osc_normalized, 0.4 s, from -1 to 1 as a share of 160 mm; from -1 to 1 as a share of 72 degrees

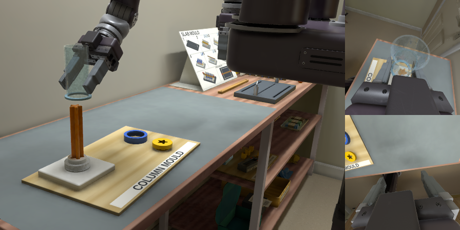R 297 -288 245, 0 0 -100, 0 -100 0, 94. L 433 237 223, -6 78 -62, 100 8 0, 52. Base. Camera -110 803 410, 46 -83 -31, -87 -49 5

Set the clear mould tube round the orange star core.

[0.000, 0.000, 0.000, 0.000, 0.000, 0.000, -1.00, 0.038, -0.003, -0.039, -0.001, 0.004, -0.011, 0.10, 0.000, 0.000, 0.000]
